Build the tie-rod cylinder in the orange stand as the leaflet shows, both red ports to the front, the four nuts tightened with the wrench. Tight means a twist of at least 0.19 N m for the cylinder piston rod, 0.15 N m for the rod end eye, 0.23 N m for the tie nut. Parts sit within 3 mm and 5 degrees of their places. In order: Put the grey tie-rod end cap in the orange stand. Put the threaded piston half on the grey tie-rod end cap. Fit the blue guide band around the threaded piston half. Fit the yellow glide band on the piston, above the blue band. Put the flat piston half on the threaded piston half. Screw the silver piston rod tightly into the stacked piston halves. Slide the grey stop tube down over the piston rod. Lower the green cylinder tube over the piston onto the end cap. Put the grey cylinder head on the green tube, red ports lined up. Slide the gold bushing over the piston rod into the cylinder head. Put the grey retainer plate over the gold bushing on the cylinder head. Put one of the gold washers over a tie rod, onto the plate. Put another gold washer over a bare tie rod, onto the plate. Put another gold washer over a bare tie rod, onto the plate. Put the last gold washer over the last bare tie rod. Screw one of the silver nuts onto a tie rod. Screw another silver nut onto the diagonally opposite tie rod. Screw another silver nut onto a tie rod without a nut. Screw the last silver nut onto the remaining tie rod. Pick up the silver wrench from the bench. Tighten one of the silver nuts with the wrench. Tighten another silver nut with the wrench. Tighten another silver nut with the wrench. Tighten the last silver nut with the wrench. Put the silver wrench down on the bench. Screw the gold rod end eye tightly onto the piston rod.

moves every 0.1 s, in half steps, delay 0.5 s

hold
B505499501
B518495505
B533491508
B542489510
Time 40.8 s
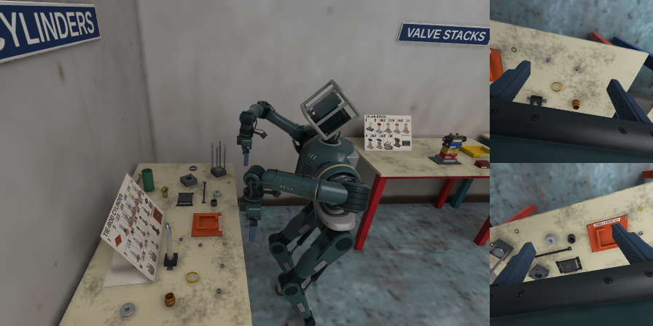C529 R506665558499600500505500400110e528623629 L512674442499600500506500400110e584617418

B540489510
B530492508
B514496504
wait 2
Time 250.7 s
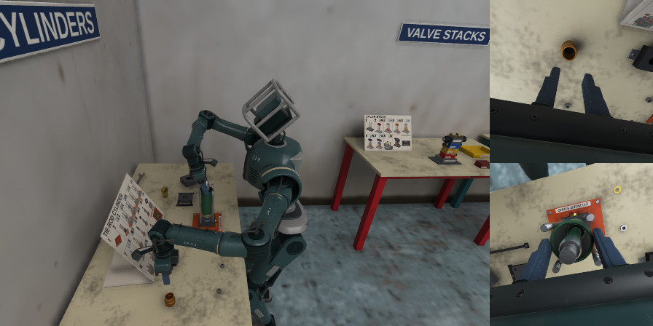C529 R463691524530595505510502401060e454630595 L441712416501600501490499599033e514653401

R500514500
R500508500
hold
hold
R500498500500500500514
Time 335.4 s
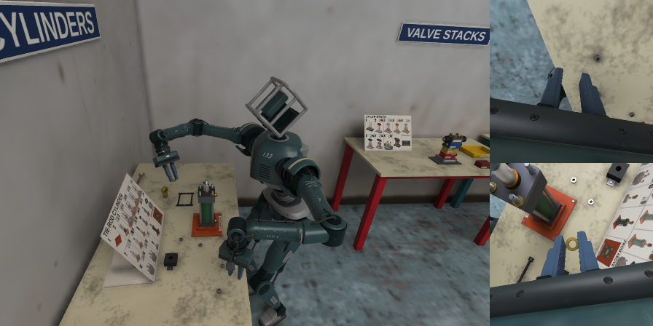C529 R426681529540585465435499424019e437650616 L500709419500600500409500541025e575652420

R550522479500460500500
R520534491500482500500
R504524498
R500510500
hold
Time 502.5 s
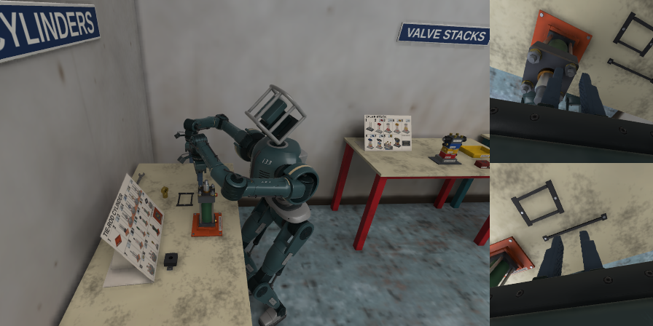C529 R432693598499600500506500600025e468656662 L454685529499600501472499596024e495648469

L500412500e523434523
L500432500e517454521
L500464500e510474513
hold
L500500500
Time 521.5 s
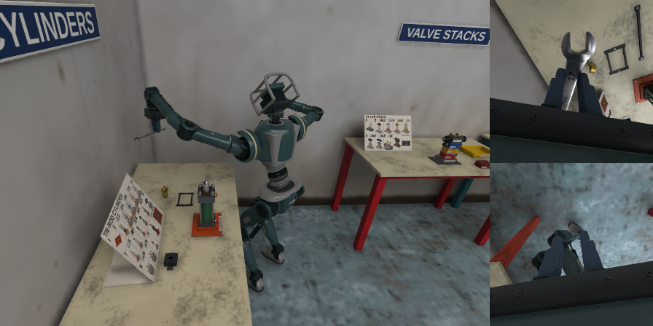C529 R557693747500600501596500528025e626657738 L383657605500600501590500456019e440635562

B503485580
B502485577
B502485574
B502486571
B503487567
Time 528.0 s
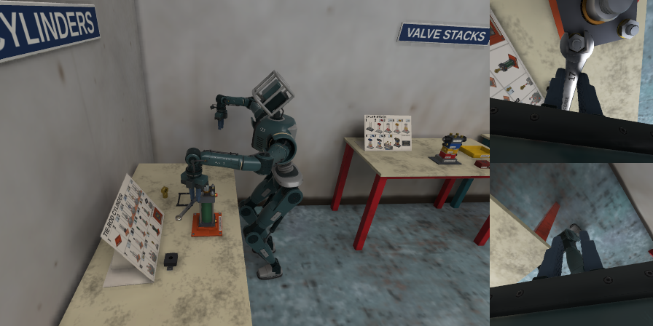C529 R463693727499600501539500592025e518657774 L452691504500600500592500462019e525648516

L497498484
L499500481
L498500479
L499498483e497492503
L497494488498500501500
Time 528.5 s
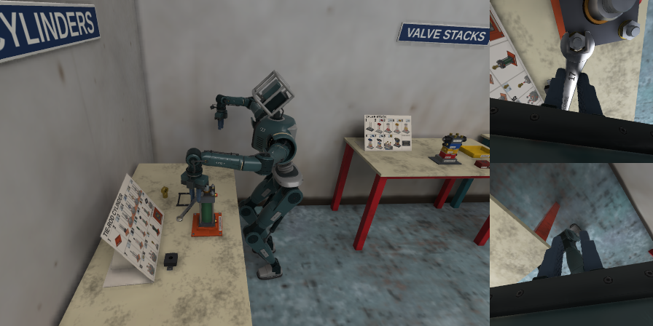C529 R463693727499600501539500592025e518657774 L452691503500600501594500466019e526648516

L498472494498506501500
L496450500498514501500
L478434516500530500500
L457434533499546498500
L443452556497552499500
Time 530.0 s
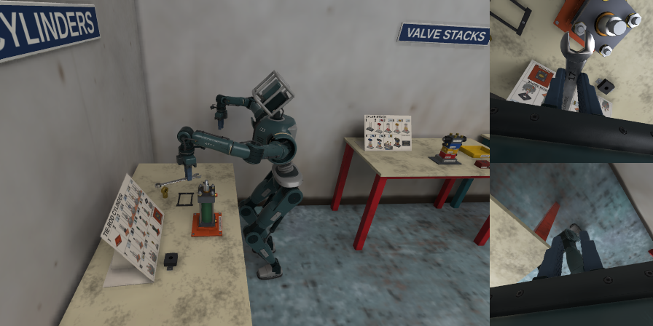C529 R463693727499600501539500592025e518657774 L442677525501600499544499410019e514639524

hold
L497500499
L489506489500506500500
L480516483500512500500
L477522481500512500500
L483522485500508500500
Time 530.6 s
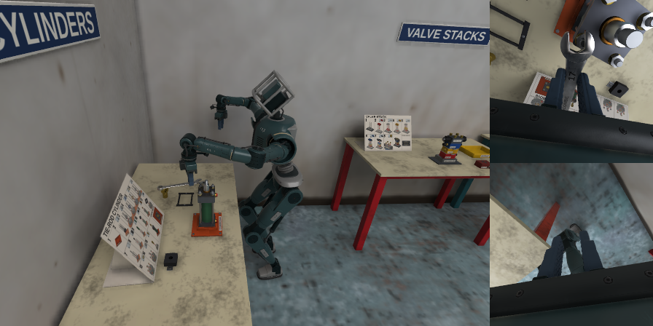C529 R463693727499600501539500592025e518657774 L443685527500600500534500406019e517644521

L496518495
L505510502
L511504506
L515500509500502500500
L518498512
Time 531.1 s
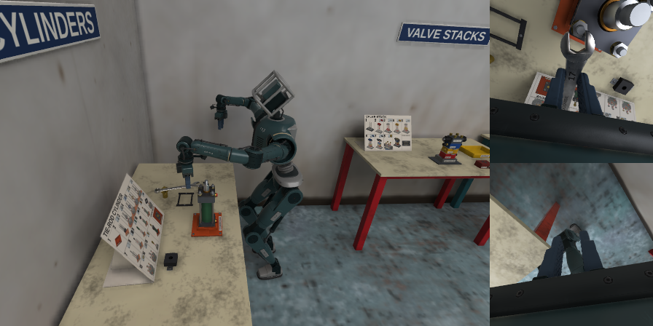C529 R463693727499600501539500592025e518657774 L439689524501600501527500404019e513645523

L518498512
L517498510
hold
hold
hold
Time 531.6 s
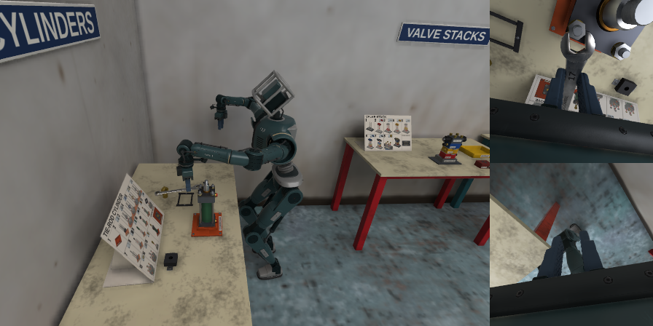C529 R463693727499600501539500592025e518657774 L441691524500600500525500403019e516646521

hold
L499498507501514502500
L496498512501530502500e501494502
L497500514500538500500
L498500516500538500500
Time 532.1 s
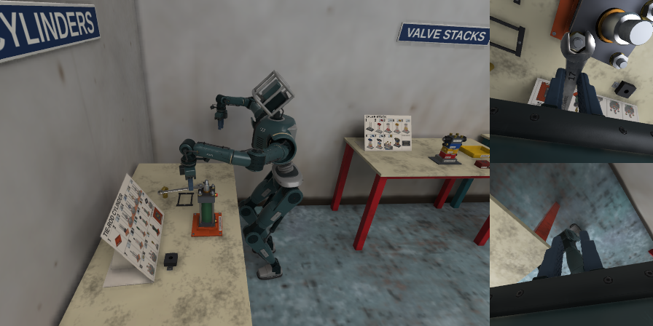C529 R463693727499600501539500592025e518657774 L443691526501600501525500403019e517646520

L500500515500538500500
L500500515500540500500
L502500514499540498500
L502500514500540500500
L504500514500540500500
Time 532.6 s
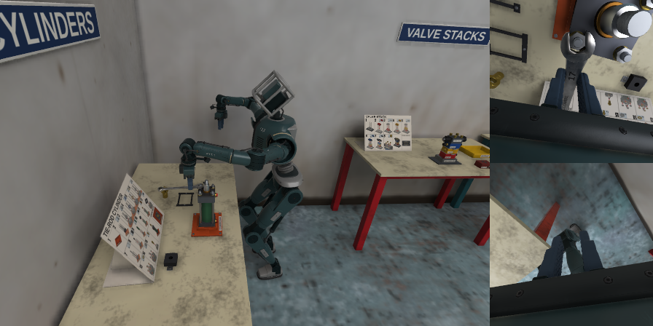C529 R463693727499600501539500592025e518657774 L442691528501600501505501400019e516646521

L505500513500540500500
L505500513500540500500e502494499
L507500512500536500500
L505500507500526500500
hold
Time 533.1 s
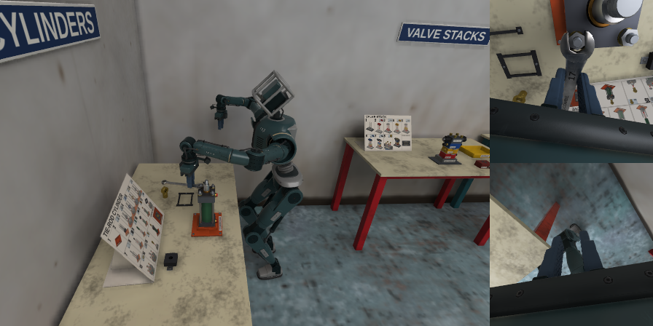C529 R463693727499600501539500592025e518657774 L442691532501600500474500403019e516646521

hold
L501500497500498500500
L500500496500492500500
L498500496500492500500
L496498500
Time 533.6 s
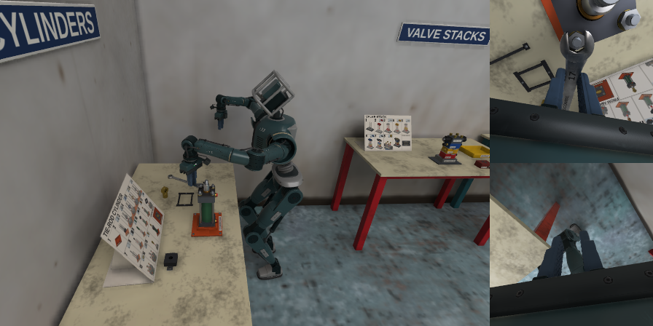C529 R463693727499600501539500592025e518657774 L443691535501600500449500414019e516646521

L490498502500498500500
L484500503
L480500504
L478498505
L482498503
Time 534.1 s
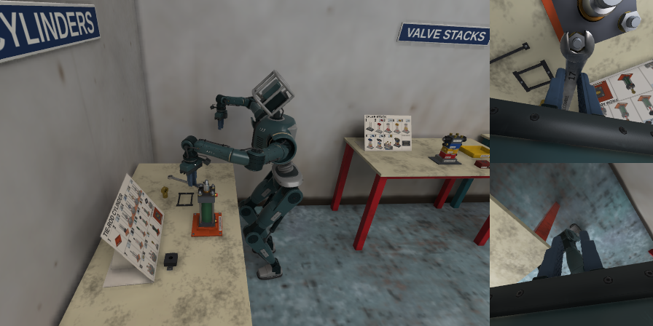C529 R463693727499600501539500592025e518657774 L443691535501600500452500412019e516646521

L490496502
L498474505501504502500
L505450513501512502500
L524452536500522500500
L543466556500532500500e524482490
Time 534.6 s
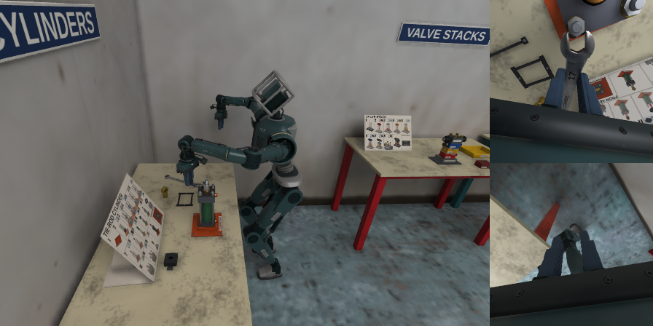C529 R463693727499600501539500592025e518657774 L439691535501600500452501412019e512646524

L562476545500536500500
L577482522500536500500
L579492493502536499500
L570506475502534499500
L545522477502524499500
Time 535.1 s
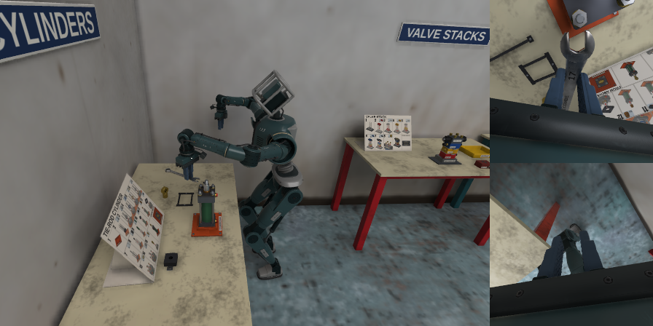C529 R463693727499600501539500592025e518657774 L440683540501600500444500417019e512643524

L521532487502512499500
L507524495
hold
L500500500500500500500
hold
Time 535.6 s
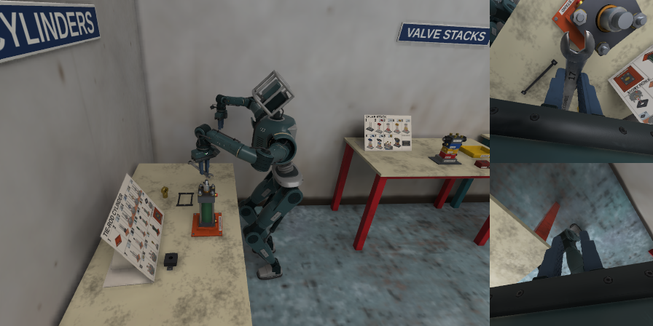C529 R463693727499600501539500592025e518657774 L460681543500600499418500442019e528646515

L499500503500502500500
L490510508500506500500
L484520513500510500500
L486524513500508500500e487498505
L494524507500504500500e494498502
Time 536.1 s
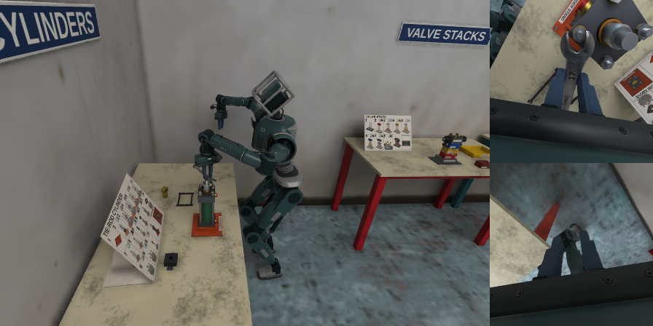C529 R463693727499600501539500592025e518657774 L461685542500600500417500445019e529647514

L502514499
L508506492500502500500
L509500490
L511498489
L512498488
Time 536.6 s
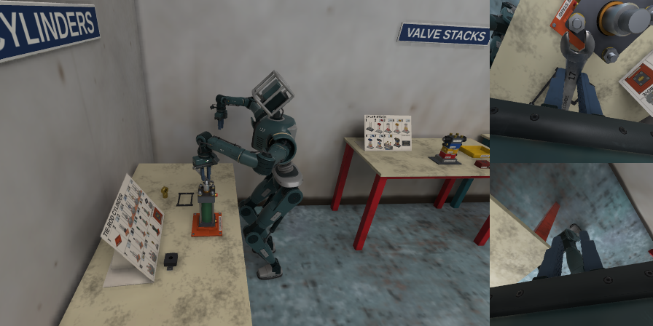C529 R463693727499600501539500592025e518657774 L458690544501600499413500450019e526647515

L512500488
L508500492
hold
L500498500
hold
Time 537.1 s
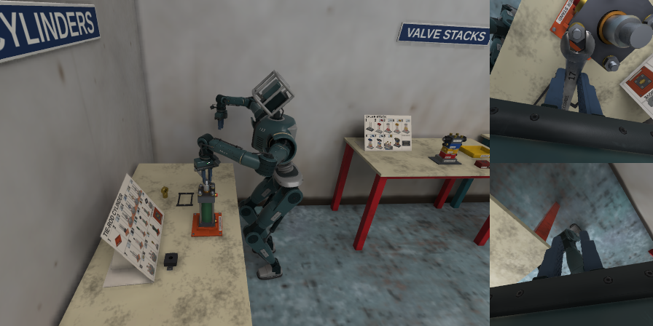C529 R463693727499600501539500592025e518657774 L461691542501600499413500451019e529648514

L501498502500502500500
L506498504500514500500
L511500506500530500500
L513500505500536500500
L515500505500538500500
L515500505502538499500
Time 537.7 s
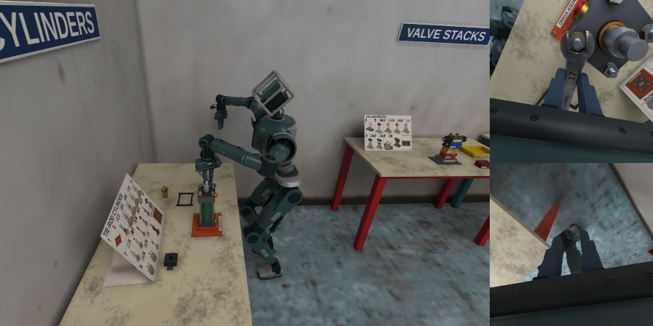C529 R463693727499600501539500592025e518657774 L462691541501600499413500451019e530649514

L515500505502540499500
L516500502500540500500
L516500502500540500500
L515500500500540500500
L515500500502540499500
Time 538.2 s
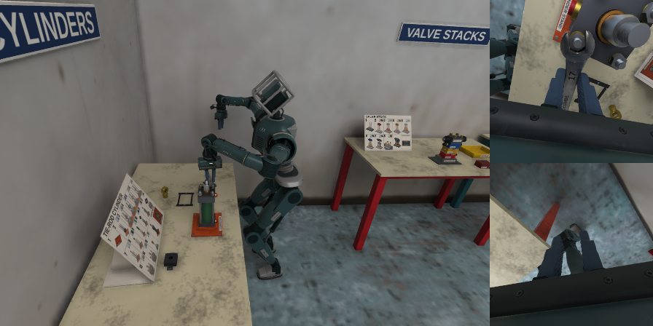C529 R463693727499600501539500592025e518657774 L465691542500600499402500479019e533650513

L514500498502540499500
L514500498500538500500e512500497
L510500498500526500500e508498499
Le504494500
hold
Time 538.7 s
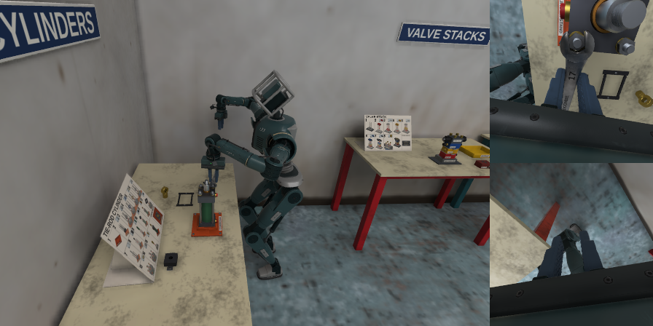C529 R463693727499600501539500592025e518657774 L469691543500600499401500512019e536652512

hold
hold
L499500498500498500500
L497500499500490500500
L496500502500490500500
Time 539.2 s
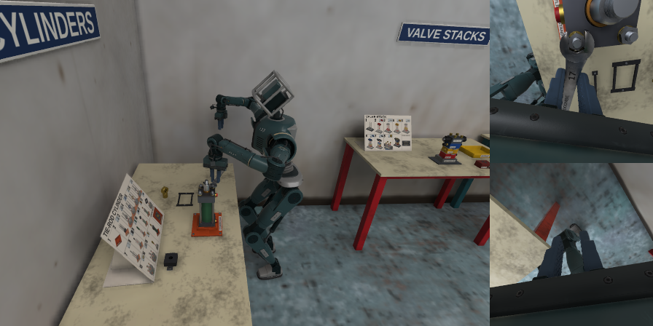C529 R463693727499600501539500592025e518657774 L471691543500600499404500527019e537651511

L497500503
L498498510
L499498518
L500498522
L500500520
L498500516
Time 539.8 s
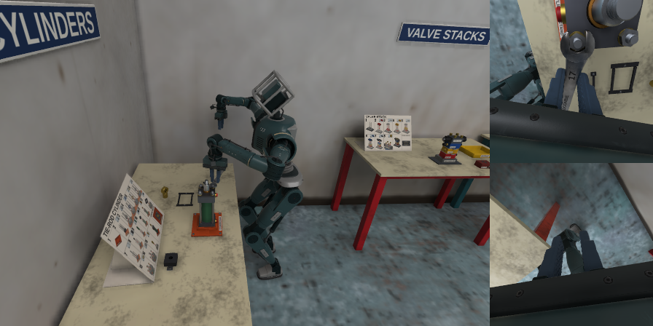C529 R463693727499600501539500592025e518657774 L470691543500600499403500523019e537651511

L498496512502498499500
L500480506502490499500
L500464500500476500500
L502460495500454500500
L502464490499436498500
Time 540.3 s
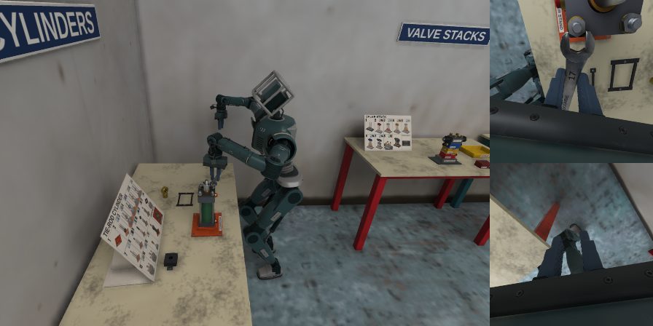C529 R463693727499600501539500592025e518657774 L470691547500600499403500522019e535650512

L502468484499428498500
L503472481500426500500
L505472481500426500500e511488500
L504472479500426500500
L504472479500426500500
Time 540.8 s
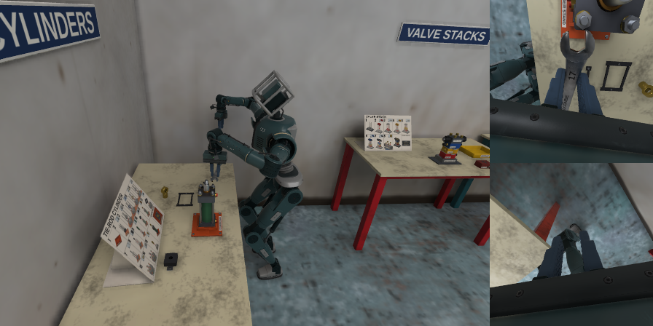C529 R463693727499600501539500592025e518657774 L470684548500600499400500496019e534648513

L505474476500426500500
L505476476499426498500
L505476476500426500500
L504476474498426501500e511490500
L505478472498426501500e511490500
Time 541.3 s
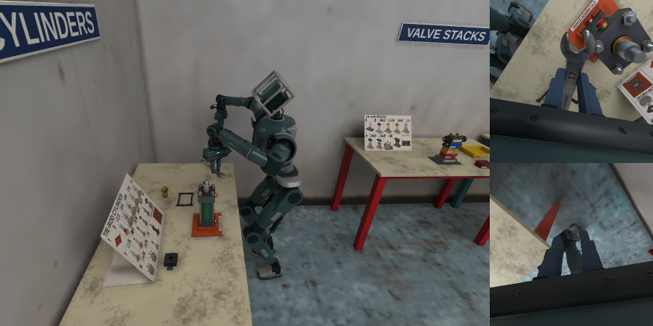C529 R463693727499600501539500592025e518658774 L471676543501600500422500437019e535646513

L505484472500426500500e510496498
L505488470500426500500e510498498
L506492467500424500500
L508496466500426500500
L508502468498426501500
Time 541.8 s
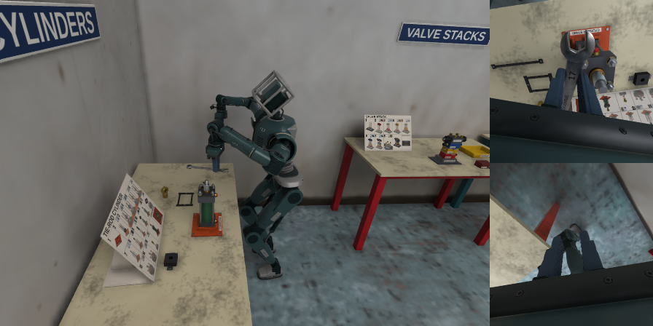C529 R463693727499600501539500592025e518658774 L473669535501600500489500401019e538644513

L507508469498426501500
L505512470500426500500
L505516470500426500500
L505520472498426501500e516506496
L506520474498426501500
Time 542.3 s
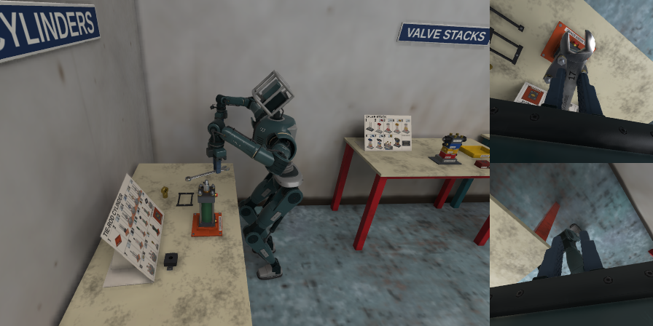C529 R463693727499600501539500592025e518657774 L474667528501600501551501414019e540644512

L505520476498426501500
L505524476500426500500
L505524476500426500500
L504526479500426500500
L504526483498428501500
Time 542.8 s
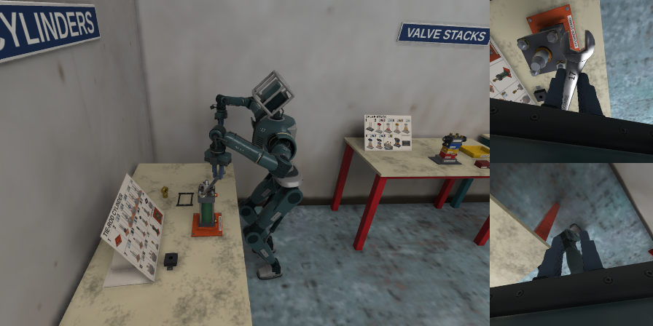C529 R463693727499600501539500592025e518657774 L476671518500600501597500476019e545648510

L503526486497434499500
L501528493499454498500
L501528497500474500500
L500516500
L500504500500498500500
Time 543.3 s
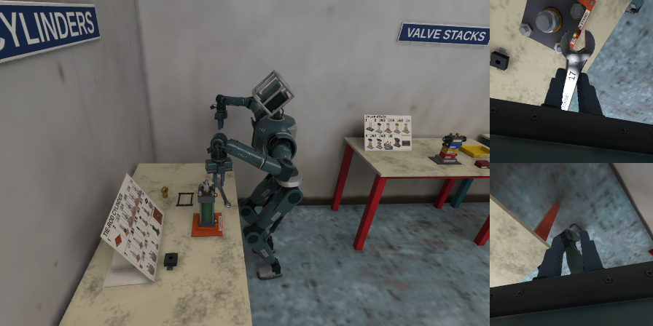C529 R463693727499600501539500592025e518657774 L478678513499600501592500539019e548651510

hold
hold
L510506492
L522512484500498500500
L525516481
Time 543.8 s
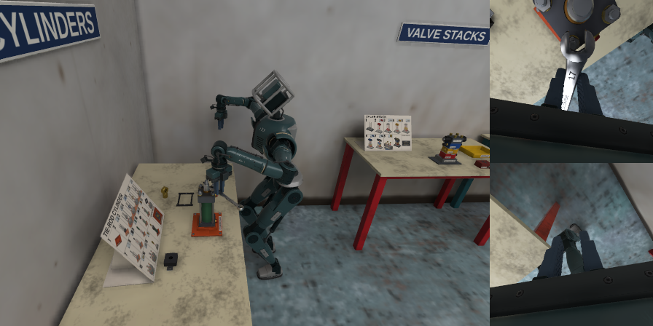C529 R463693727499600501539500592025e518657774 L478685511499600500571500570019e549654509

L521516483
L513518490
L505518496
L496510502
L492502506
L488500507
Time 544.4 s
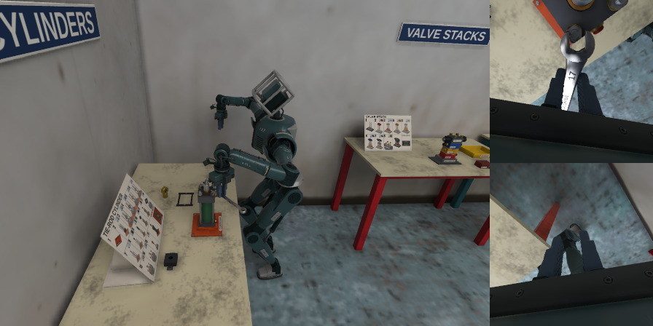C529 R463693727499600501539500592025e518657774 L482687508499600500571500571019e553656509

L486500508
L486498508
L486498508
hold
hold
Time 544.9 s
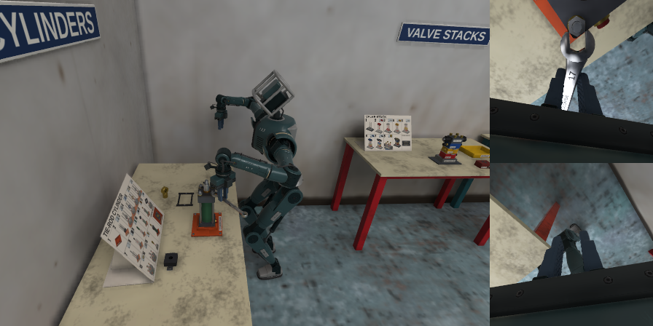C529 R463693727499600501539500592025e518657774 L482691507500600500571500571019e554657509

hold
L494500496500514500500
L490500491500530500500
L487498490500536500500e490490502
L485498491500538500500e488484503
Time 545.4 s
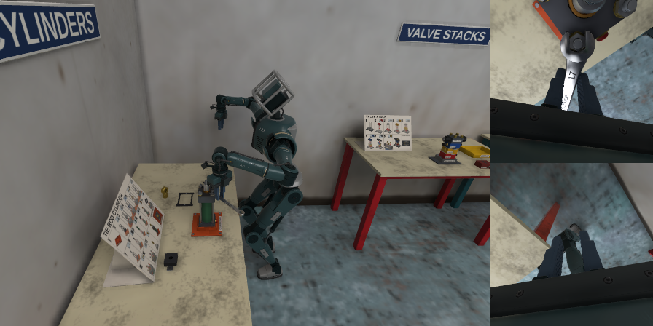C529 R463693727499600501539500592025e518657774 L479691509500600500571500571019e552656509

L486498493500538500500
L484498494500538500500
L484500494500540500500
L483500496501540502500
L483500496501540502500
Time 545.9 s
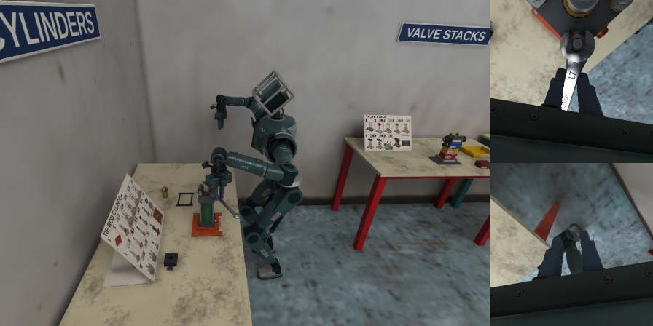C529 R463693727499600501539500592025e518657774 L477691507500600500584500555019e550654509

L483498496500542500500
L482498499500542500500
L485500500501538502500
L489500500501524502500
hold
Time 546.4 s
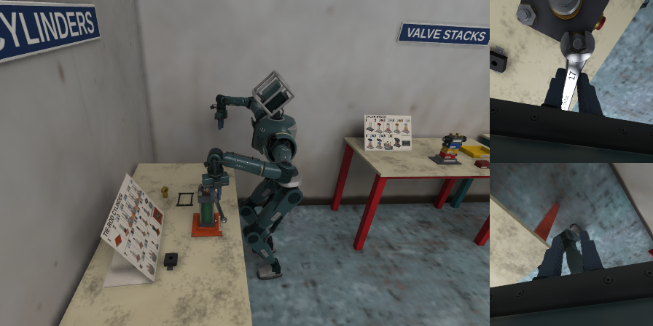C529 R463693727499600501539500592025e518657774 L474691505500600501597500525019e547653509

hold
L498500501499498503500
L501500502499490503500
L503500501500490500500
L501498497500494500500
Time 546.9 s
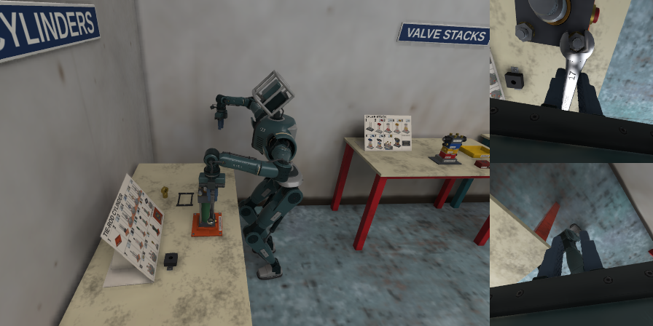C529 R463693727499600501539500592025e518657774 L471691504500600501600500500019e544652510

L501498493
L505498485
L506500478
L506500478
L504498483
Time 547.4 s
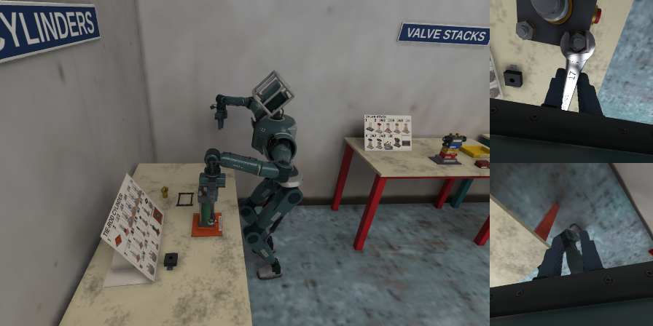C529 R463693727499600501539500592025e518657774 L472691504500600501600500505019e545652510

L502494488
L502476495
L502454499
L500432500e485474506
L500418500e482464510
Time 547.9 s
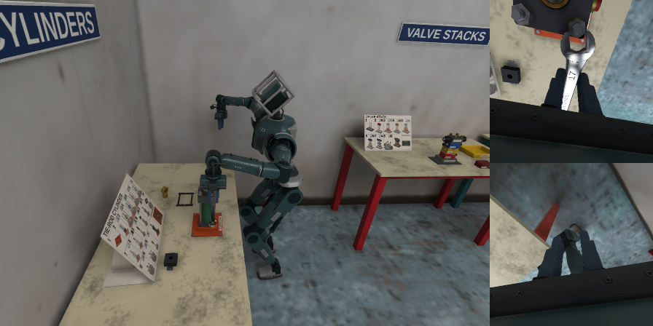C529 R463693727499600501539500592025e518657774 L473691500500600501600500505019e546653510

L500410500
L500412500
L498428501e483456516
L498446501e492452516
L500468500e498470510
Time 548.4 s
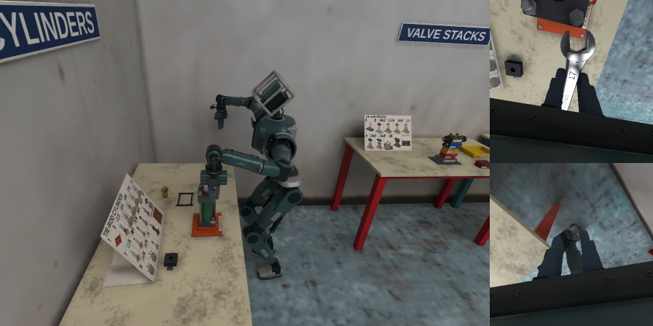C529 R463693727499600501539500592025e518657774 L473679499499600501600501506019e543648511

hold
hold
hold
hold
B500501496
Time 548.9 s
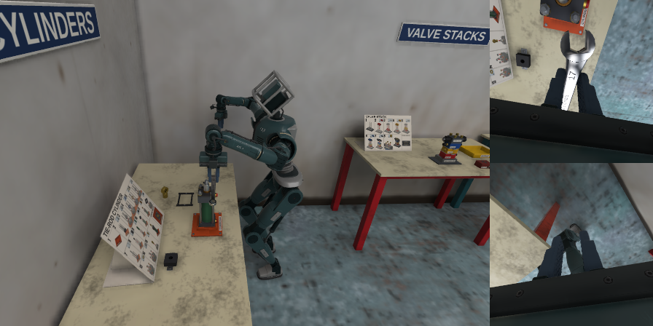C529 R463693727499600501539500592025e518657774 L473661499500600501600500506019e539639514

B500502490
B499503482
B499504475
B499506468
B499507462
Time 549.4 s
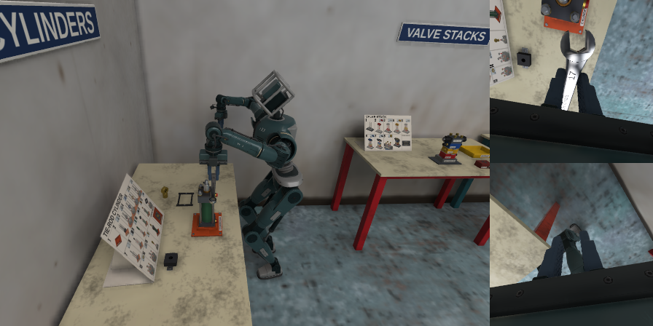C529 R463693727499600501539500592025e519657774 L473659499500600500600500506019e539638514

B499508456
B499509450
L500498500 B499511444
B499512438
B499512433
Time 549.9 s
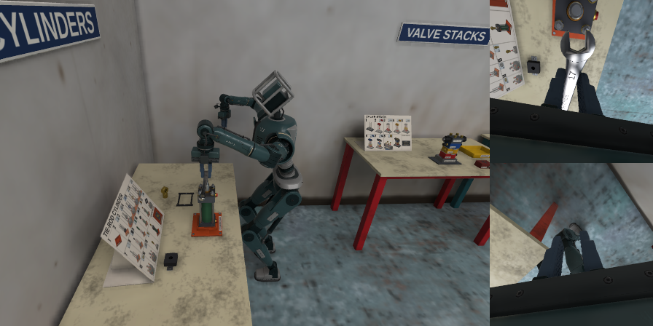C529 R472693733499600501548500588025e533657775 L461659505500600500600500497019e526638514

B499512430
B499513427
B499514423
B499515421
B498515419
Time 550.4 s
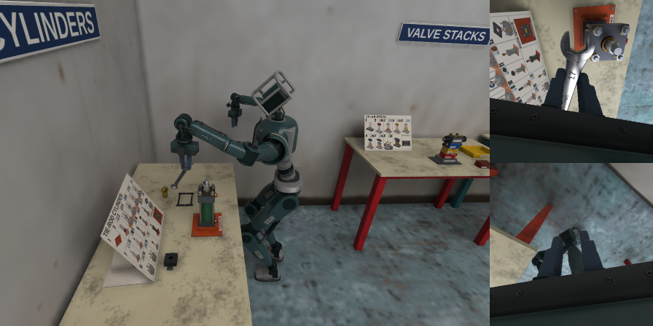C529 R491693742499600501563500578025e557657773 L438659521500600501598500478019e505637517

B498515418
B499515417
B499515418
B499515418
B499515420
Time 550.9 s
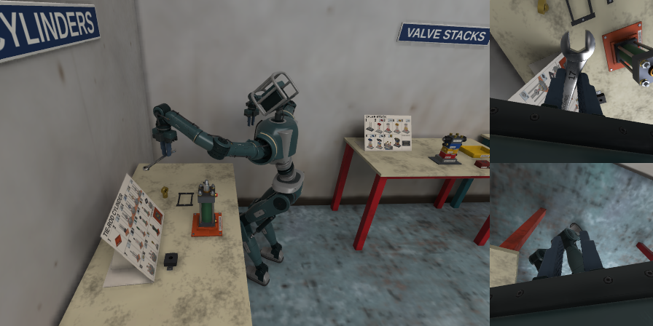C529 R522693751499600501583500556025e595657761 L409659553500600501587500451019e473637531

B499514422
B498514425
B498513428
B499513431
B499512436
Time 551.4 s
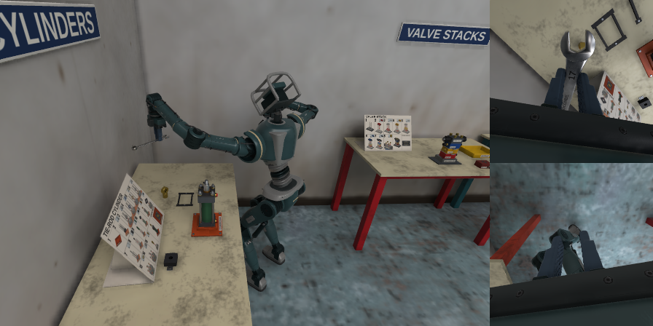C529 R562693748500600501597500525025e636657729 L388659601500600500565500424019e438637561

B499511441
B499509446
B499508452
B499508458
B499507465
